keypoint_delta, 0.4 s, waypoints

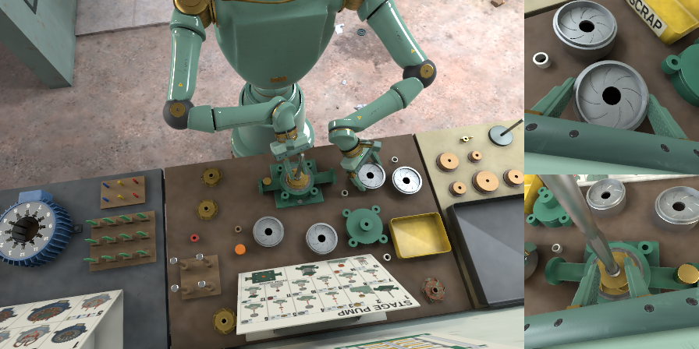R 94 991 386, 28 70 -65, -92 0 -39, 35. L 343 1051 399, 57 70 -42, -60 1 -80, 98. Base. Camera 1078, -2 93 36, 100 2 0

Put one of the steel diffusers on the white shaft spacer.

R451470520502500502494500498 L477420518482500501490500467 B500499500
